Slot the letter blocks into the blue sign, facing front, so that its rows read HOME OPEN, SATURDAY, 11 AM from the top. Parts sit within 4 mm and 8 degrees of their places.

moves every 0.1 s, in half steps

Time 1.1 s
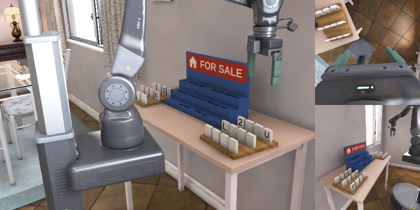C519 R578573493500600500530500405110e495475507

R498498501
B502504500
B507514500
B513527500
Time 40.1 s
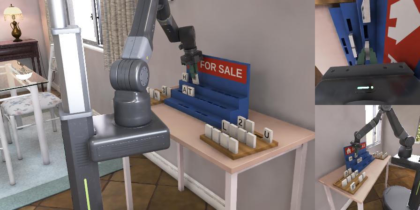C519 R546617678516598510583482552011e498497617

R499516498499500503500
R500510500
R499504498498500501500
hold
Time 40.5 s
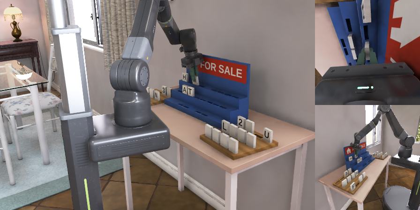C519 R547620679514599509583483553011e499499618

hold
R498498497500500500528
hold
hold
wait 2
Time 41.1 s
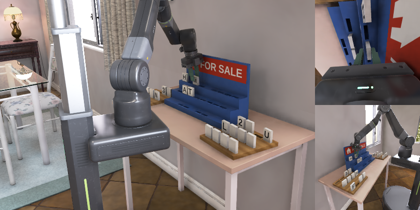C519 R547620679514599509583483553034e499499618

hold
hold
hold
R501494497500500500495
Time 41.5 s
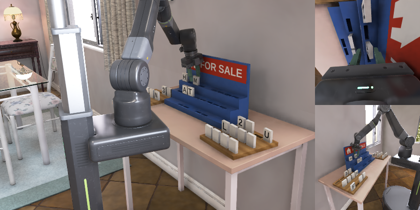C519 R547620679514599509583483553039e499499618

R501478497
R496460500
R474462511499500503500
R450476526
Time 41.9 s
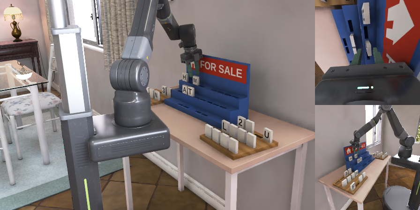C519 R546615679514599509583484553034e497496616

R430492539498500504500
R415502549498500504500
R403514556497500507500
R397524562497498507500
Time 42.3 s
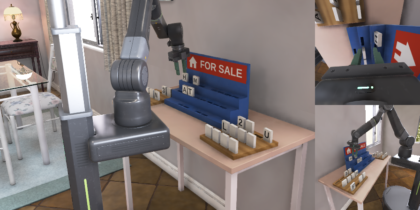C519 R529614689511599507584487553034e489499622

R397532565497498507500
R395536566497500507500
R396540567497500507500
R399542565497500507500
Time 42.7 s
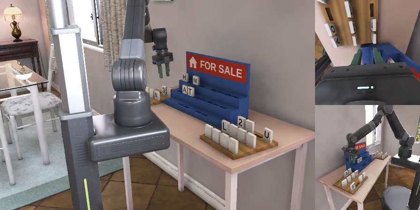C519 R504623706506600503584493554034e478509633

R406544561497502507500
R415540556497500507500
R428534547497500507500
R445528537
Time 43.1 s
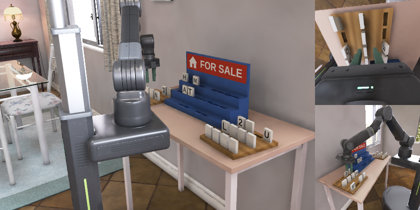C519 R485632719501600500585499553034e470522643

R468518520
R486506508501500502500
R497500502
hold
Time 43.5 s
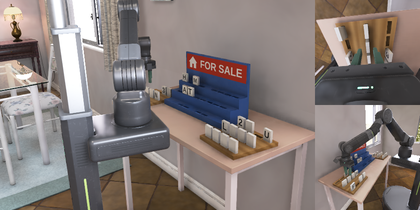C519 R480634723500600500585500553034e467526645

hold
R501498497
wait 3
R502498499
hold
R501498497
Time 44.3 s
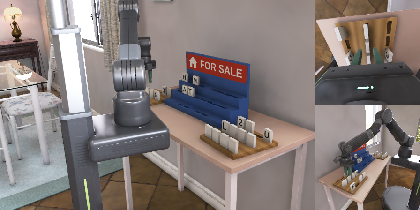C519 R480634723500600500585500553034e468526645

hold
hold
R501516497
R502536496
R503544498
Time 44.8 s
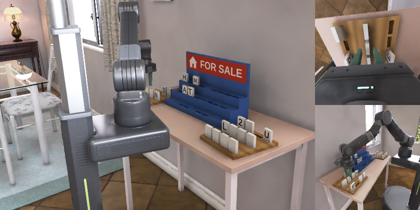C519 R480638722500600500585500553034e468528646

R502538499500500500466
R499526498
R499512498
hold
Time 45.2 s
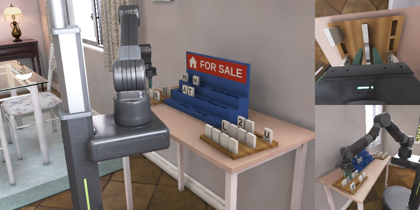C519 R481645722500600500585500553018e468532648

R501500497
hold
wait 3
R501482497
R501462497
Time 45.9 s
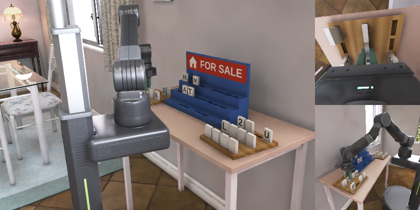C519 R481644722500600500585500553011e468531648

R500448500
R502440499500502500500
R513430501503518501500
R527422502508534502500
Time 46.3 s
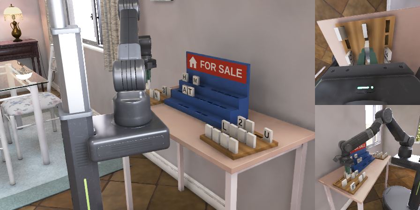C519 R482631723500600501588499548011e468524644

R546426483508550502500
R564436460507564503500
R581446437507576503500
R589456420507586503500
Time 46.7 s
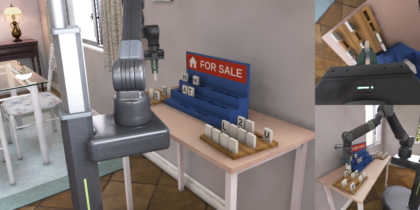C519 R495617715500600507600500503011e476510634

R591468412504592502500
R591476408504596502500
R590482406505598504500
R590486403505598504500
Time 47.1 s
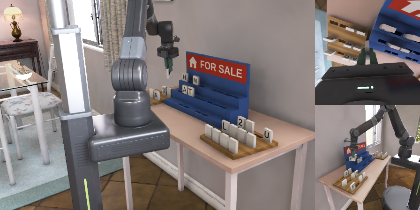C519 R513611698503599510582503443011e485497620

R589490402507600503500
R589494402507600503500
R589496402507598503500
R589496402508598502500
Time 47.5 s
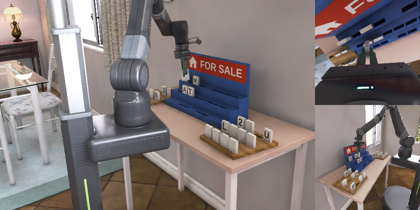C519 R536610673509599510510510401011e493490609

R587498401509596504500
R586498399509592504500
R586498399509584504500
R583500403508576502500
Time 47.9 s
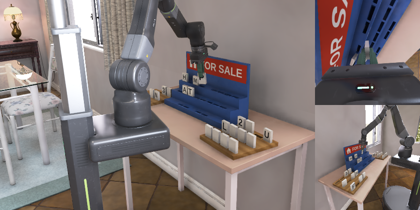C519 R555610651513599510444516419011e501486599

R575500413508564502500
R561500429507548500500
R538500455504528500500
R516498480500512500500
